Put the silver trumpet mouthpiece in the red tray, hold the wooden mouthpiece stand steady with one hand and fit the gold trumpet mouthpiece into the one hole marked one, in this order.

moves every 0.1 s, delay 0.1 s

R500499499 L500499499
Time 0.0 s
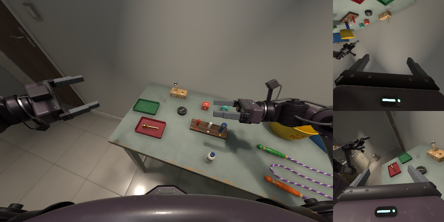C550 R543574317407520531537541583110e617592227 L437556319573517567438473574110e388600223

R500497499 L500497499
R500490499e500491501 L500490499e500491500
R500482499e500481500 L500482499e500482500
R500476498e501477501 L500476498e499477501
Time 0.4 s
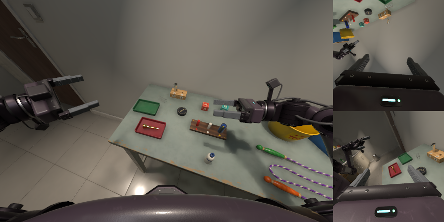C550 R543574317407520531537541583110e617594227 L437556319573516567438473574110e387601223

R500474498e501478502 L500474498e497477502
R500476499e501479502 L500476499e498478502
R500480499e500479501 L500480499e500480500
R500485499e499480498 L500485499e503482497
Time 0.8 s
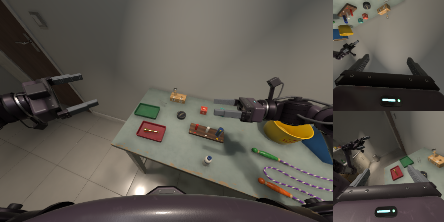C550 R543572316407520531537541583110e617593228 L437554319573517567439473574110e387600224

R500493499e499487498 L500492499e503489497
hold
L500500499
hold
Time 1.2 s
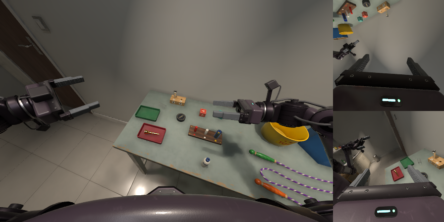C550 R543575317407520531537541583110e617593227 L437557319573517566438473574110e388600223

hold
hold
B506497500
B516491500
B528485500
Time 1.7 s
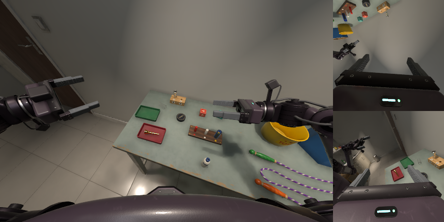C550 R543574317407520531537541583110e617593228 L437556319573516567438473574110e388600224

B538479500
B546475500
B550473501
B550473501
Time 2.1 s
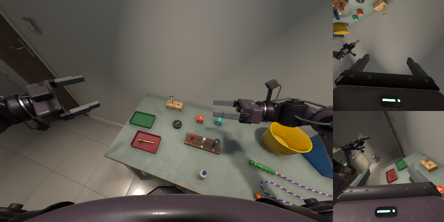C550 R544574317407520531537541583110e617592227 L437556319573517566438473574110e388600223

B547474500
B541477500
B533482500
B523488500
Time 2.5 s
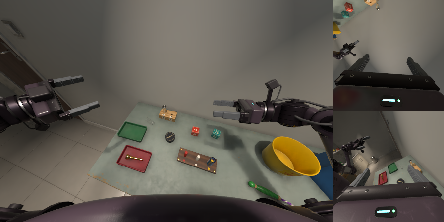C551 R543575316407520531536542583110e617593227 L437556318573517567439473574110e388600223

B512494500
hold
hold
hold
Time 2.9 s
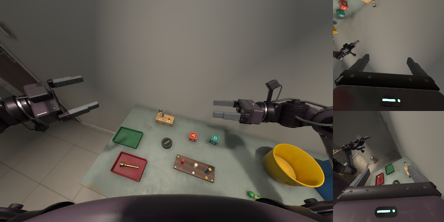C551 R543574316407520531536542583110e616593226 L437556318573517566439473574110e388600221

R501500501
hold
hold
hold
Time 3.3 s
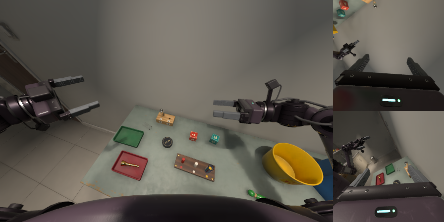C550 R543574317407520531537542583110e617592227 L437556319573517566439473574110e388600223

hold
hold
R489499507501501497460 L502512493497505502460e496495493
R477499517503502494460 L505526486493510504460e491486484
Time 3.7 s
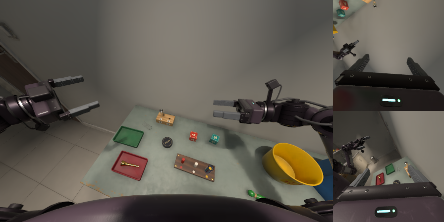C550 R543574316407520531537541583110e617593227 L437556319573517567438473574110e388600223

R469501523504502491460 L506535481491512505460e488479479
R465503526504502489500 L506539478490514506500e485474480
R465508527505503489460e506480542 L507541477490515507460e482468484
R467514526505503488467e492497545 L507542477490515508460e482466490
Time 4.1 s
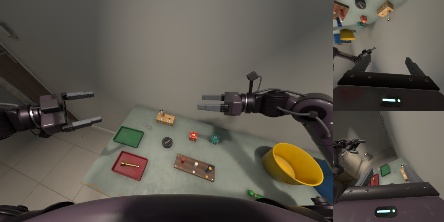C550 R531575326411530534543532584083e622584240 L440571312581530550455479587093e383592214

R468522524505502487500e482509547 L507543476490516509461e482462495
R469532523504502486500 L507546474491516511500e482463503
R474541520504502486500 L506548473491516512500
R480547514503501487500 L505548473492516513500
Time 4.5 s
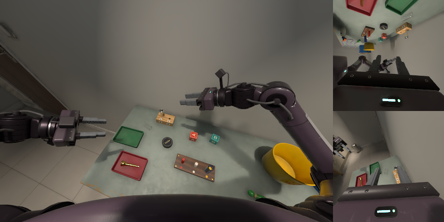C550 R516585337419544539551518584050e616586259 L443590301585547524479488597040e376576211

R485551511502501488500 L506547474494516513500
R487552510502500488500 L507547475495515513500
R486550510502500490500 L509546478496513511500
R484545510501500493500 L513543483498509509500
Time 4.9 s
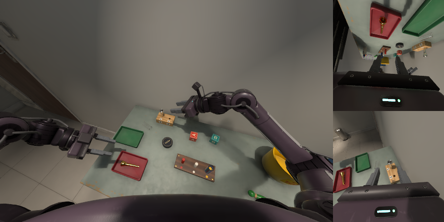C550 R509607344429557542553505584050e608591266 L445612290577564499505497600040e371565219

R485538509501500496500 L514537488499505506500
R488526507 L512526493
R492515504500501499500 L509515497
R497506501 L505506498
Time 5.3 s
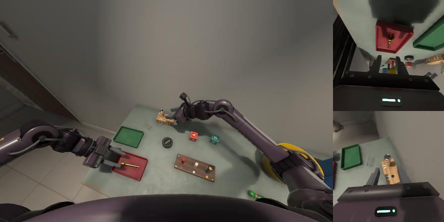C550 R501624348433561542553500584050e601597268 L451629284571570489514500599040e369556228

R500501500500500500500
hold
hold
hold
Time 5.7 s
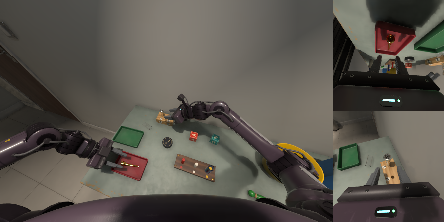C550 R501625349434562542554500584050e601597269 L452630285571570490514500599040e368556229

hold
R501498498 L501498499
hold
L501498499
R501499499
